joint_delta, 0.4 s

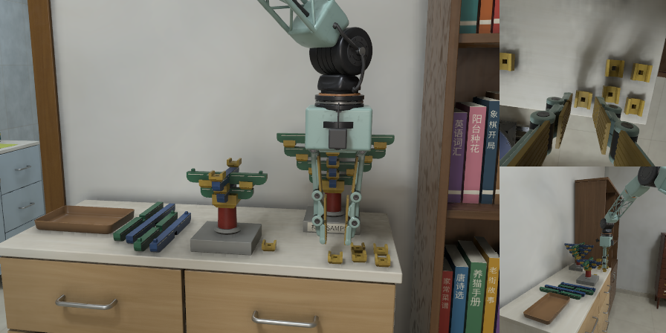R joints 44 52 76 0 52 -45, 703 -654 65, 0 0 -100, 1 -100 0, 34. Torso joints 221. Camera -260 -678 378, 96 19 -19, 20 -98 -1

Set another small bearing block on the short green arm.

R500512506499482500500
